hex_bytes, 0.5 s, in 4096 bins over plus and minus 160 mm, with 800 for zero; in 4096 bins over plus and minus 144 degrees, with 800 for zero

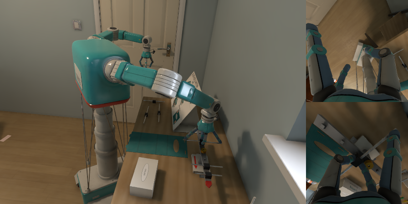R 285 653 792, -1 100 0, -11 0 -99, 13, tips 0 -13 122, 88 0 116, 0 13 123, -86 0 117. L -33 561 1647, -1 100 0, 100 1 1, 54, tips 0 34 123, 96 0 109, 0 -34 123, -95 0 110. Base. Camera 780, 2 49 87, 100 -5 0

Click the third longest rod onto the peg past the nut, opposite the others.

82E7CF84F8028067F5FF08008008008008008008007F77F48108007FD800800800800800800929800800800800800800800800800800800800800800800
